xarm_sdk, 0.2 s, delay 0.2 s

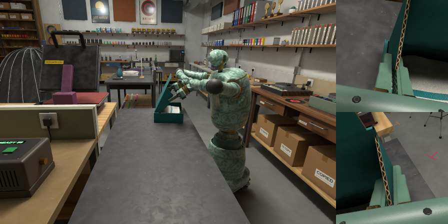R 562 -131 996, 92 -19 -35, -21 -98 -4, 6. L 553 146 979, 82 -12 -56, -16 -99 -3, 4. Base. Camera 729 1507 1349, -11 -94 -32, -99 11 2
right.set_servo_cartesian([562.0, -131.3, 996.0, -173.4, -69.2, -18.5])
right.set_gripper_position(46)
left.set_servo_cartesian([552.7, 146.0, 979.0, -176.7, -55.9, -12.0])
left.set_gripper_position(30)
base.move(0.0, 0.0, 0.0)

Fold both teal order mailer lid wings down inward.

right.set_servo_cartesian([559.5, -129.3, 993.5, -172.2, -70.2, -19.7])
right.set_gripper_position(59)
left.set_servo_cartesian([550.3, 146.8, 974.3, -175.9, -55.8, -13.4])
left.set_gripper_position(45)
